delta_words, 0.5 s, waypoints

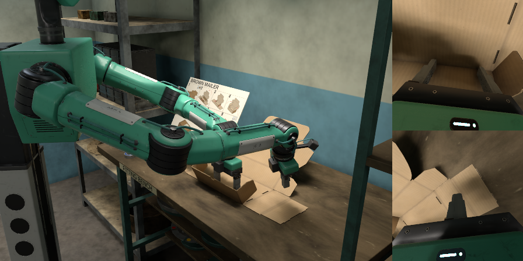R 280 581 1066, 18 94 28, 23 23 -94, 0. L 98 641 1152, 3 100 3, 59 1 -81, 90. Base. Camera 669, -1 35 94, 100 1 0

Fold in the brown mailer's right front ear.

R right 2 up 1 near 3 open 1 L left 43 near 7 cw 13 B500500500
